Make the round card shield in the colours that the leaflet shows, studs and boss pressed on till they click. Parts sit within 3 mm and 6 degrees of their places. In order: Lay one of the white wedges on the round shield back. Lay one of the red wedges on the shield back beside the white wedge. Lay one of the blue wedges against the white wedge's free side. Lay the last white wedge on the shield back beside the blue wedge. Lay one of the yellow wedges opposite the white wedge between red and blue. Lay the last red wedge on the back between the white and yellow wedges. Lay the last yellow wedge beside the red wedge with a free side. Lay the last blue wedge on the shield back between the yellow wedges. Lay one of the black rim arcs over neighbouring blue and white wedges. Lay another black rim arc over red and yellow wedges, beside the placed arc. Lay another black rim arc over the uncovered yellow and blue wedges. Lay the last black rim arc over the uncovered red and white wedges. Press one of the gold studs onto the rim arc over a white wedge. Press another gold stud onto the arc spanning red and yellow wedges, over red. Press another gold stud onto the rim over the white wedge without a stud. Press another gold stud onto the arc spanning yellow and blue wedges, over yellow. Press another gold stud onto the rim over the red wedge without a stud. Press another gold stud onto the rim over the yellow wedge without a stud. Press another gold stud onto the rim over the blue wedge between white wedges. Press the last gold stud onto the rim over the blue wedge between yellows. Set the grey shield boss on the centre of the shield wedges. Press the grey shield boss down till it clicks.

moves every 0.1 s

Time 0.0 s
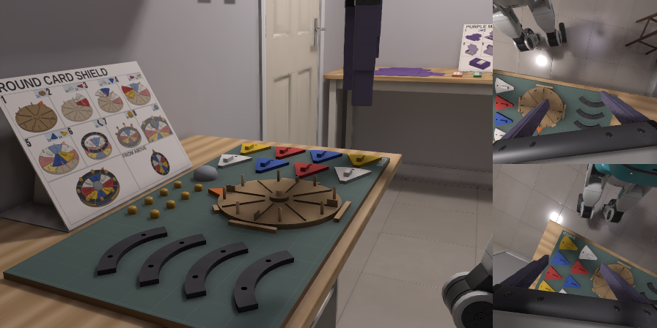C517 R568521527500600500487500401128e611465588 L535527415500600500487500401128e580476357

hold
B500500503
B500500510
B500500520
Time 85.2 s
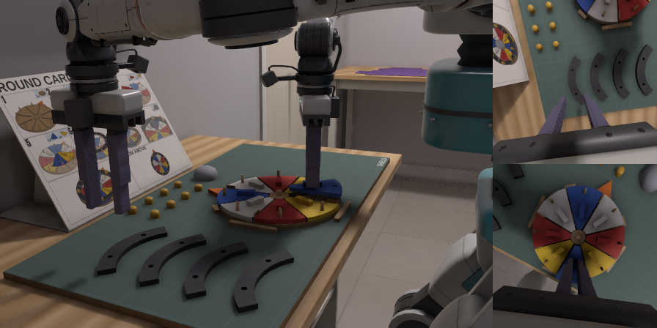C517 R528578468500600500507500600011e552487535 L445567417500600500590500456043e497495363

R500505499
R500505500
R500505501
R500505500
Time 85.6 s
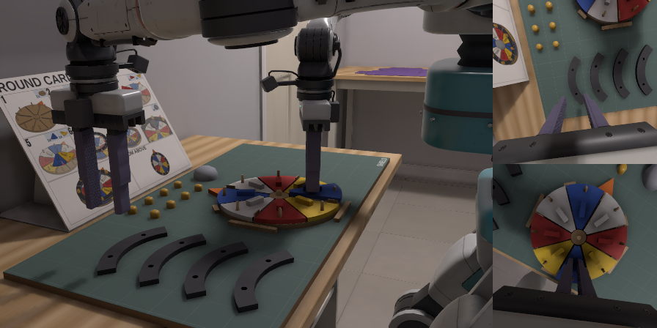C517 R528580468500600500507500600011e552488535 L445567417500600500590500456043e497495363

R500505500
R500505500
R500504500
R500503500
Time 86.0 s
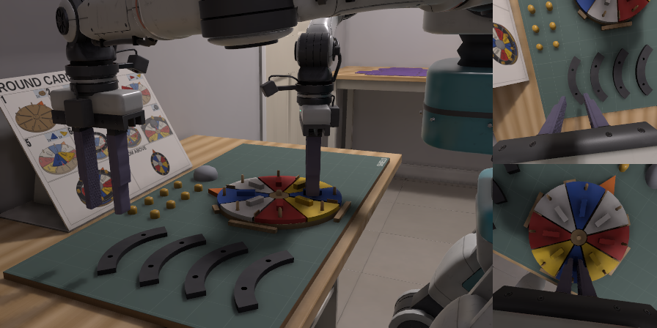C517 R528582468500600500507500600011e552490535 L445567417500600500590500456043e497495363

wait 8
R500500500500500500512
hold
hold
hold
hold
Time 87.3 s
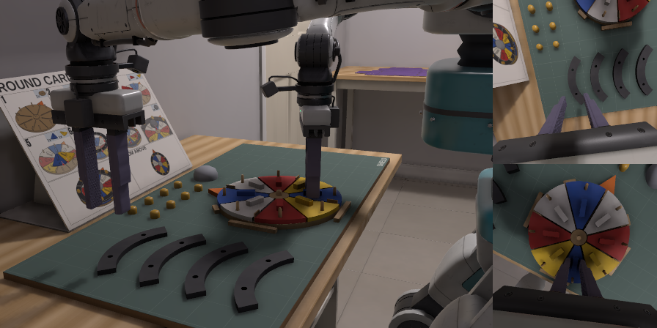C517 R528582468500600500507500600023e552490535 L445567417500600500590500456043e497495363

hold
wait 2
R500490500 L501503503
R500480501 L502506507
R499476506 L503511512
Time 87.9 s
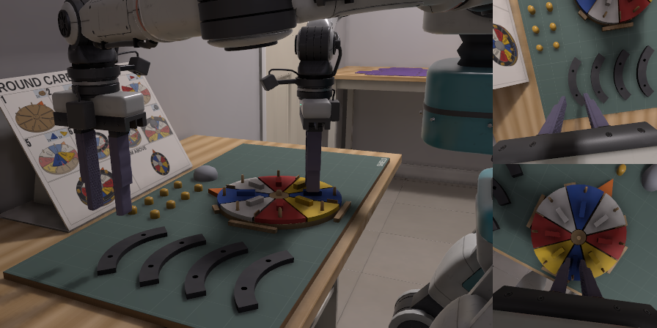C517 R528578468500600500507500600023e552487535 L445568419500600500590500456043e497496364

R498477514500500500540 L504516515
R496479528500501500540 L504518514
R494481541500501499540 L503517510
R493484547500501499540 L502513505
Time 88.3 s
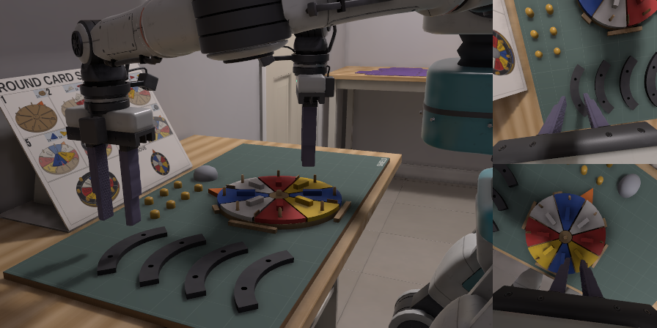C517 R527568480500600500508500600035e558482545 L447575424500600500590500456043e496499368

R493488549500502500536 L501509502
R494492550 L500504501
R494493551501502499500
R493495551501502499500
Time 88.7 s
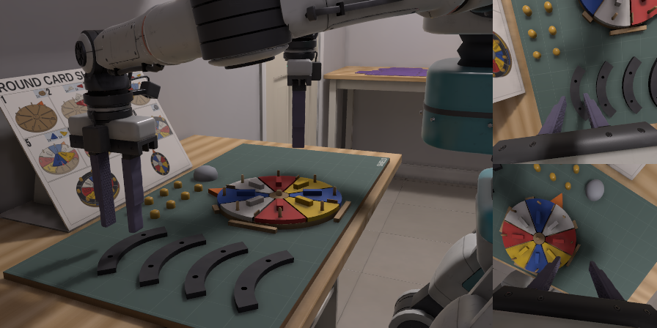C517 R525564502500600500510500599071e571479559 L447578425500600500590500456043e496500369

R492496550500502500500
R493497550e525496518
R493498550501501500500
R493499550501502500500
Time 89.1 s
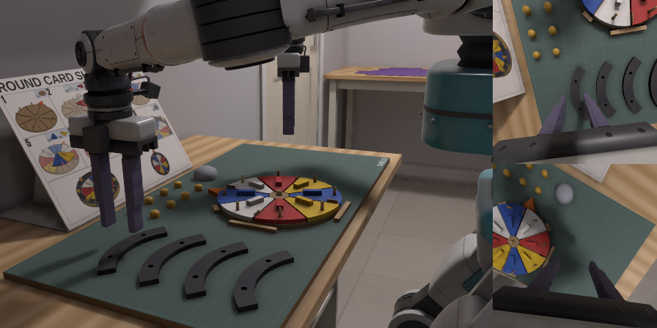C517 R522562524500600500513500599071e582479566 L447578425500600500590500456043e496500368

R493500551
R493501551500502500500
R493502550
R493504547501502500500
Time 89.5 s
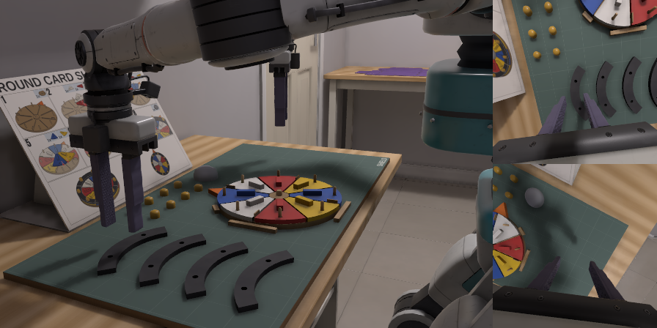C517 R519563546500600499515501599071e589481571 L447578425500600500590500456043e496500368

R494505543
R495506536501501500500
R496506528
R497507518
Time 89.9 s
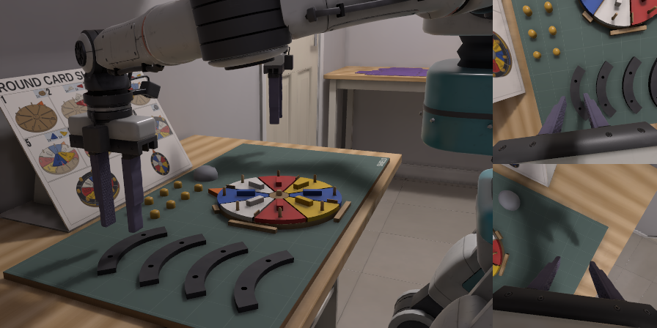C517 R517565563501600499517500599071e590483571 L447578425500600500590500456043e496500368

R498507510
R499504504
hold
R500500500
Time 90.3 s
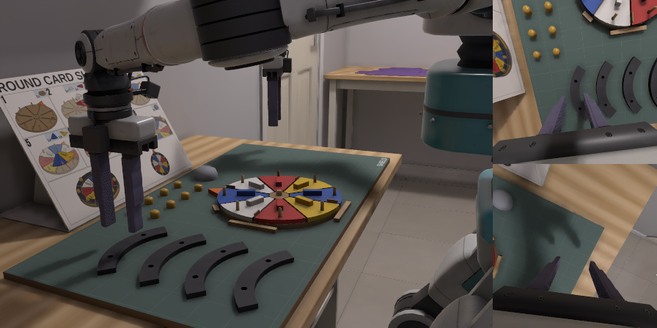C517 R517567565500600500517500599071e590484571 L447578425500600500590500456043e496500368

R500500500500501500500
hold
hold
L500505499
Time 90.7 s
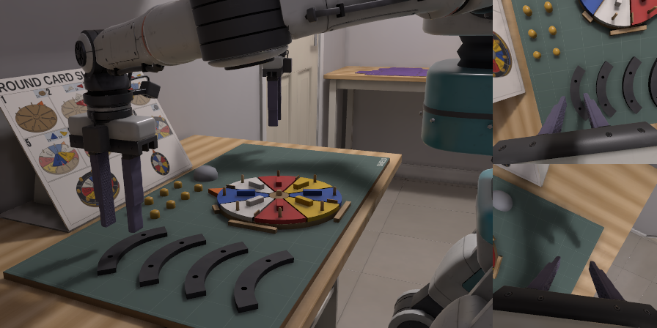C517 R517567565501600500518500598071e590484571 L447578425500600500590500456043e496500368

L500509499
L500512499
L499513500
L500514500
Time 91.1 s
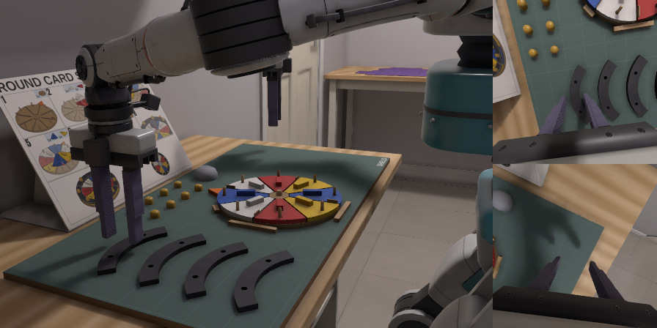C517 R517567565501600500518500598071e590484571 L447583424500600500590500456043e496502369

L500514500
L500510499
hold
hold
L500500500500500500479
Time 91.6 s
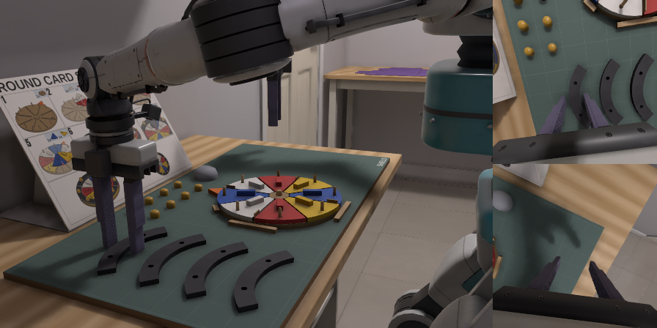C517 R517567565501600500518500598071e590484571 L447587424500600500590500456043e496504370

hold
hold
hold
hold
hold
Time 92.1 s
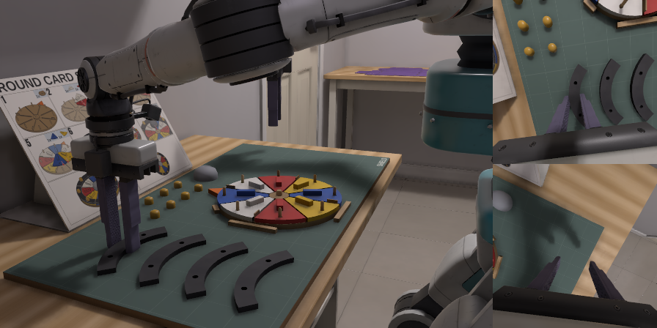C517 R517567565501600500518500598071e590484571 L447587424500600500590500456026e496504370

hold
hold
L500485500
L500472501
L503472503500498500500
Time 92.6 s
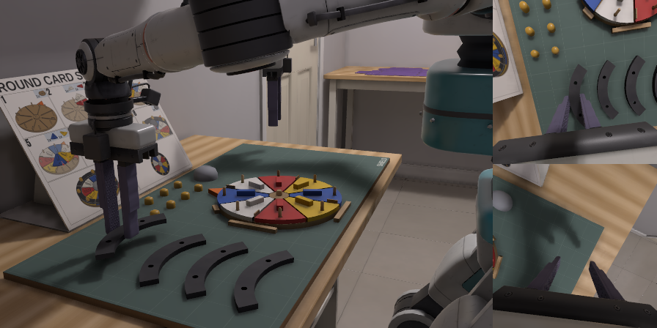C517 R517567565501600500518500598071e590484571 L447579425500600500590500456026e496501369

L509481508500495500500
L520485518500488500500
L531485529500482500500
L537488534500479500500
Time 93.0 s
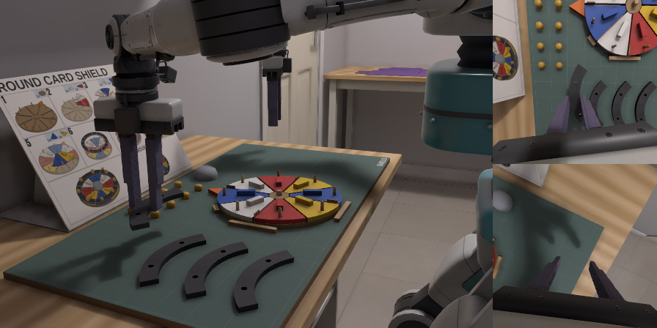C517 R517567565501600500518500598071e590484571 L458572434499600500597501475026e496499368

L538493536500478499500
L539498536500478499500
L539500536500478499500e495501520
L537503534500478499500
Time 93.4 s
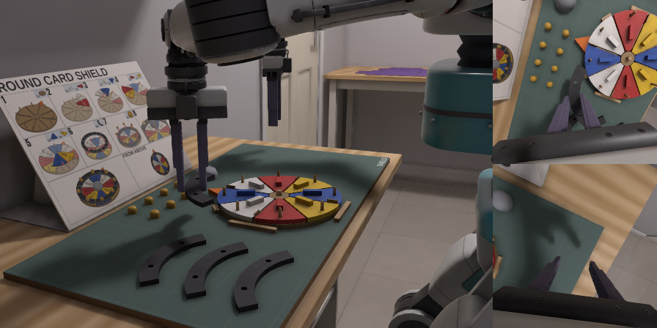C517 R517567565501600500518500598071e590484571 L475571449500600499600500509026e494500376

L533505531501480500500
L528508525501484500500
L521508519501487499500
L513509512500492499500
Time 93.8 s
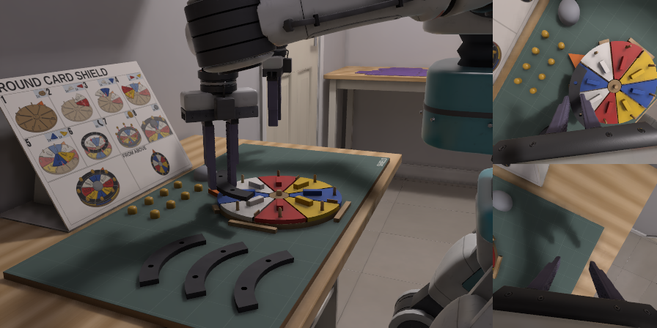C517 R517567565501600500518500598071e590484571 L486574458500600500596500530026e493503384

L507508506500496500500
L502505503
hold
L500500500
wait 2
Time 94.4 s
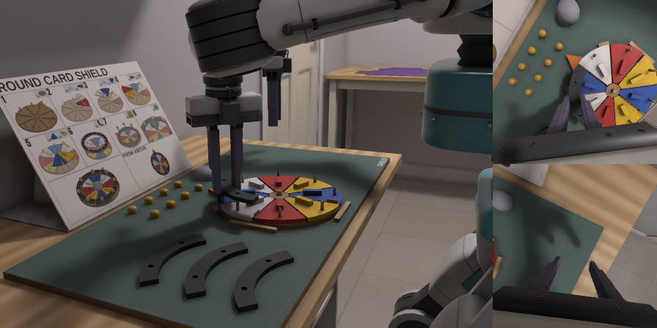C517 R517567565501600500518500598071e590484571 L487576460500600500594500533026e493504385

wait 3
L499502500
L499504500
L500505500
L500505500
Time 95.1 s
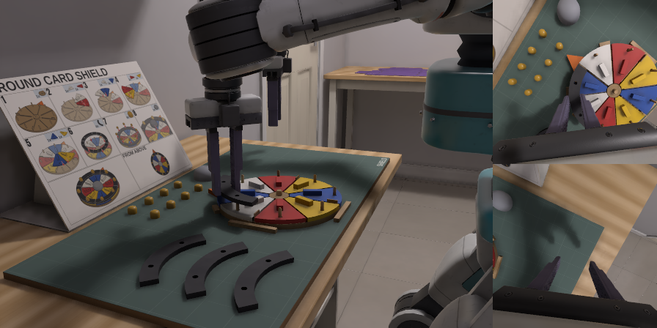C517 R517567565501600500518500598071e590484571 L487578460500600500594500533026e493505385

L500505500
L500505499
L500505499
L500505500
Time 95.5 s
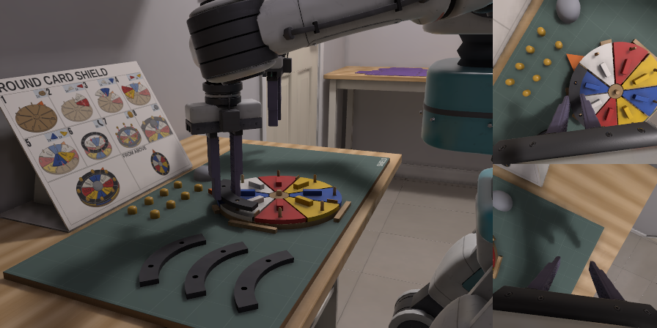C517 R517567565501600500518500598071e590484571 L487580460500600500594500533026e494506385

L500505500
L500505500
L500504500
L500503501
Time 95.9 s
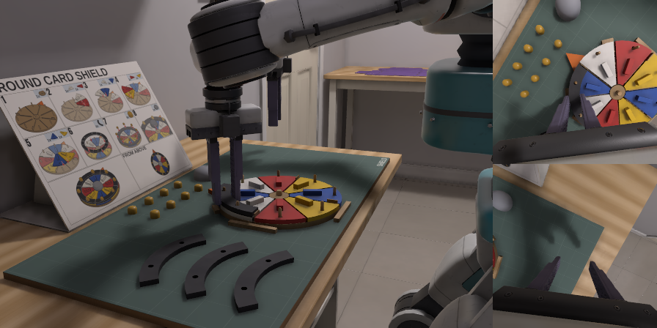C517 R517567565501600500518500598071e590484571 L487582460500600500594500533026e494507385

hold
hold
hold
L500500499500501500511
hold
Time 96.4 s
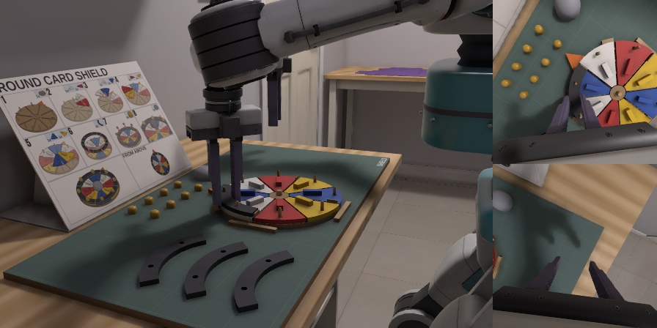C517 R517567565501600500518500598071e590484571 L487582460500600500595500532026e494507386

L500500500500500500500
hold
hold
hold
L500489500
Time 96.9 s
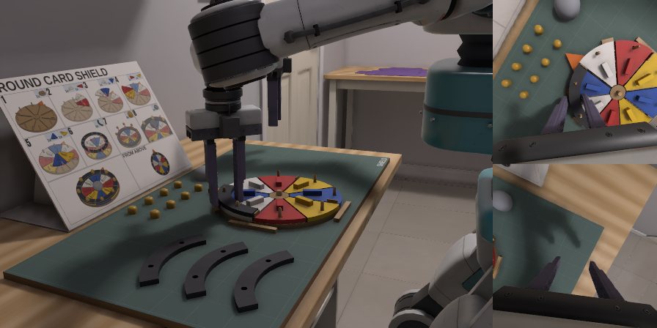C517 R517567565501600500518500598071e590484571 L487582460500600500595500532037e494507386

L499479498500501500506
L495478490500505500500
L490483478500511500500
L482487465500518500500
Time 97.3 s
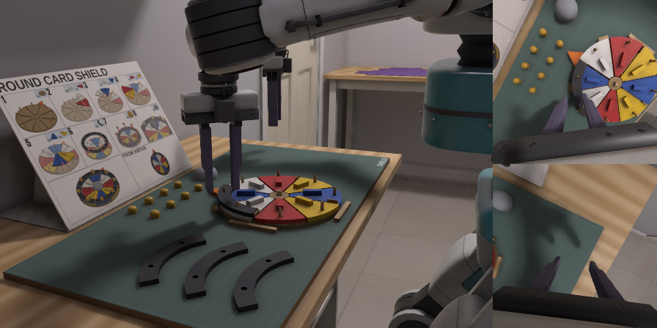C517 R517567565501600500518500598071e590484571 L485574455500600500597500524037e494502381

L477492456500523500500
L475497451500525500500
L475501451499525500500
L476504452499524500500
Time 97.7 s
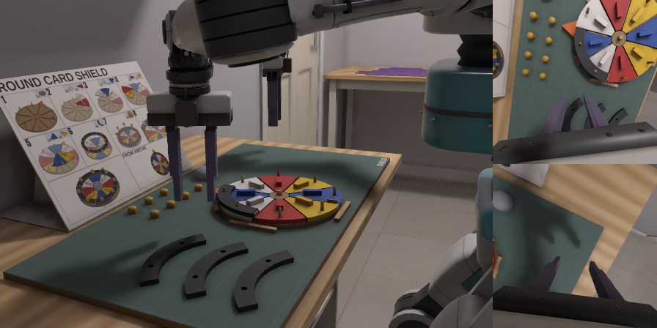C517 R517567565500600500518500598071e590484571 L474572435500600500599501488043e498499364

L477506455499523500500
L481508463500519500500
L486510472500515500500
L491511483499510500500
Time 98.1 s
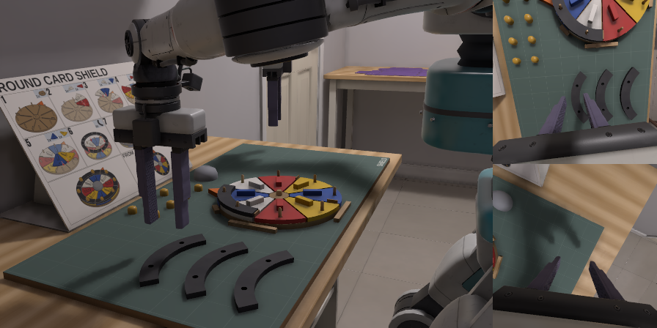C517 R517567565500600500518500598071e590484571 L465575419500600501592500460043e502498354

L495509491499505500500
L498505497
L500502499
hold
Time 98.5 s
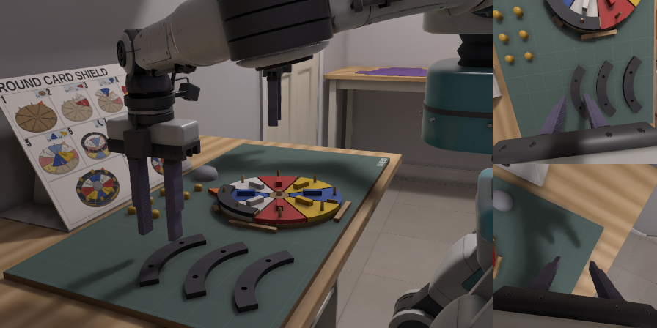C517 R517567565501600500518500598071e590484571 L464578416500600500590500456043e503499353

L500500500
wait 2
L500504500
L500509500
L501512500
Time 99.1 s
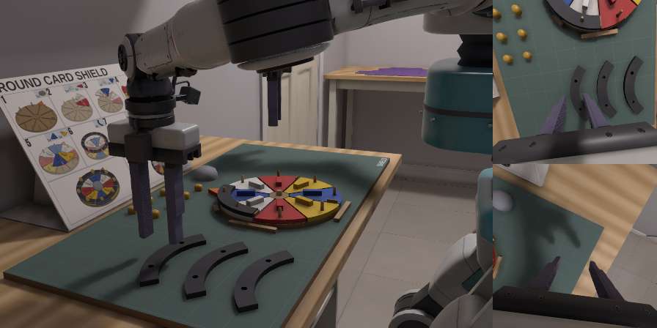C517 R517567565501600500518500598071e590484571 L464580416500600500590500456043e503499353

L500512499
L500514499
L500515500
L500510500
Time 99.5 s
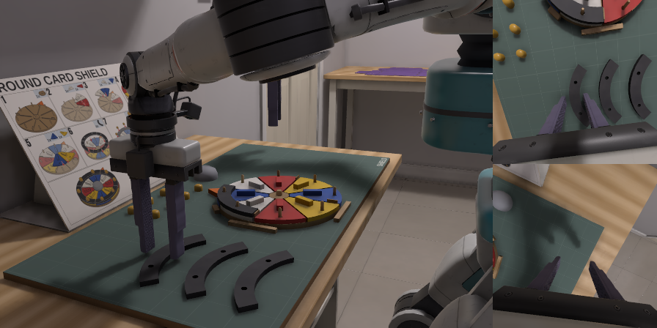C517 R517567565501600500518500598071e590484571 L464586416500600500590500456043e503502354

hold
hold
L500500500500500500480
hold
hold
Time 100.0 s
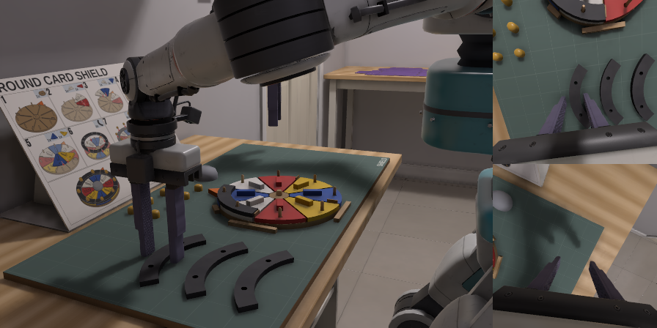C517 R517567565501600500518500598071e590484571 L464587416500600500590500456043e503502354

hold
hold
hold
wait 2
L500485500
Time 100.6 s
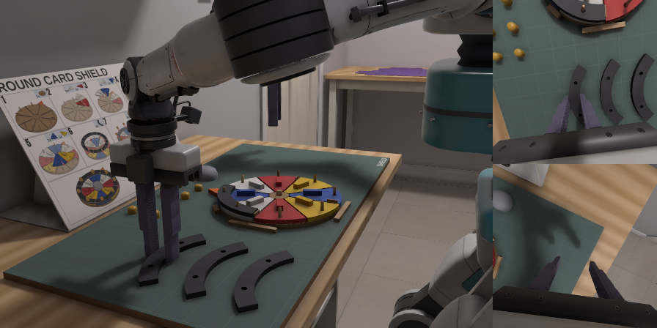C517 R517567565501600500518500598071e590484571 L464586416500600500590500456026e503502354

L501472501500499500500e500487496
L505473503500494500500
L511481505500487500500
L521485510500476500500
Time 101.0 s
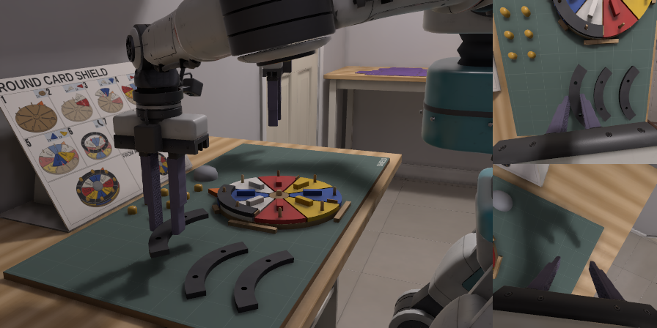C517 R517567565501600500518500598071e590484571 L467576418499600500595501470026e503498352

L528487515500466500500
L531491516500462499500
L532494516500461499500
L532496516500461499500
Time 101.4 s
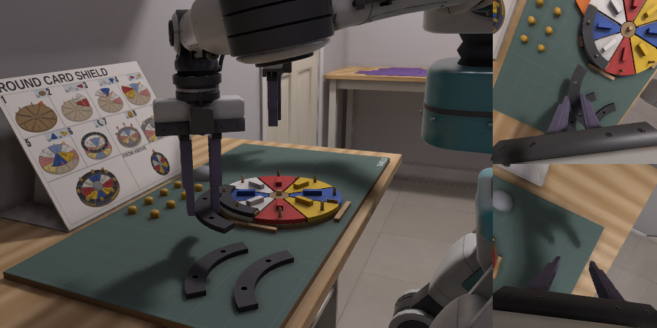C517 R517567565501600500518500598071e590484571 L481572425500600500597501526026e503498353

L532497517500461500500
L532498516500461500500e496502506
L532499516501461500500e495500509
L532499516501461499500e495504511
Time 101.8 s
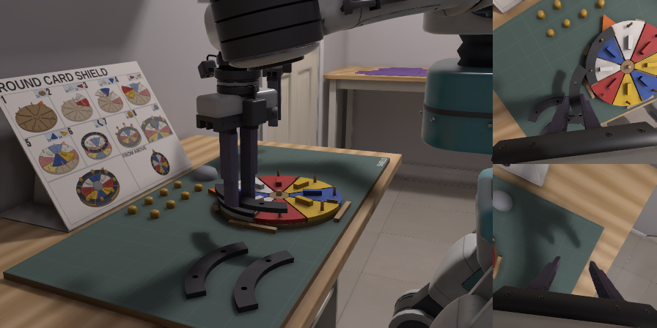C517 R517567565501600500518500598071e590484571 L496571431499600500566500575026e501499356

L532500516500461499500
L532502516500461499500
L532503516500462500500
L531504516500463500500
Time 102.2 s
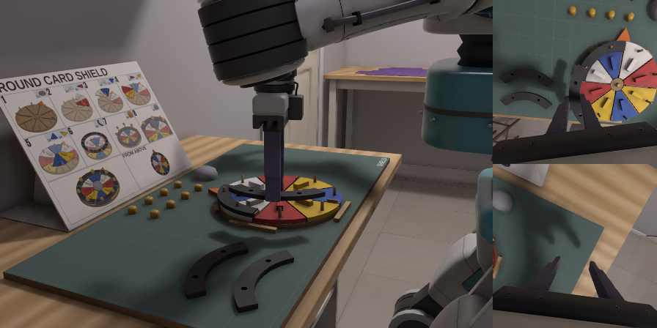C517 R517567565501600500518500598071e590484571 L510572438500600500514500599026e499503363

L529505515500465499500
L524506512500470499500
L519507509500476500500
L513508507500484500500
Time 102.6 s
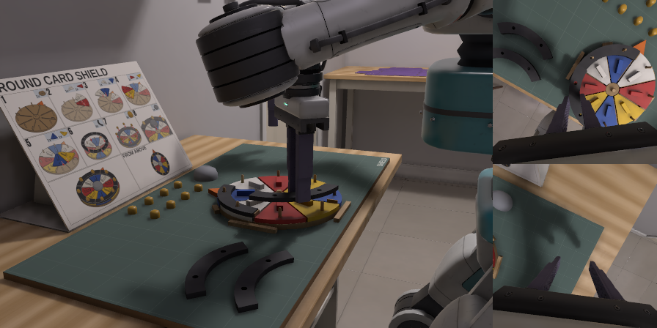C517 R517567565501600500518500598071e590484571 L520574443500600500473500596026e498509371

L508507504500491500500
L503504501500495500500
L501501500
hold
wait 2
